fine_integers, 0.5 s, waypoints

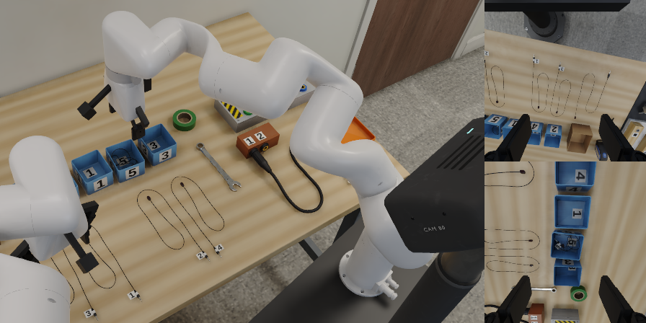R 634 -84 171, 0 1 -100, 99 -14 0, 89. L 421 232 230, 0 0 -100, 0 100 0, 89. Camera -112 459 1193, 38 -50 -78, -71 -70 11
63403,-8414,17147,-23658,-20608,-63,8899,42134,23223,23039,-13,-31414,-2,8900

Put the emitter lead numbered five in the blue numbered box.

63361,-8472,17244,-23687,-20660,18,8843,42130,23220,23039,-13,-31415,-1,8900
